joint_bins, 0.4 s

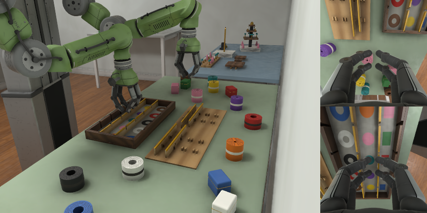R joints -54 -51 58 92 139 120 28, 219 -2 60, 1 2 -100, -97 25 -1, 8, tips 19 -12 146, 18 12 146, -18 11 146, -18 -12 146. L joints -1 -30 72 68 55 -141 42, 431 190 136, -1 1 -100, -97 24 1, 8, tips 18 12 146, 18 -12 146, -18 -12 147, -18 12 147. Torso joints 834. Base. Camera 495 -905 439, -16 91 -38, 99 15 -3

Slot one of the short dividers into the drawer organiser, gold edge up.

195 134 138 111 127 131 59 21 128 128 128 128 128 128 128 129 128 128 127 128 86 156 97 109 97 172 140 16 128 128 128 128 128 128 128 128 128 128 128 128 128 128 128 128
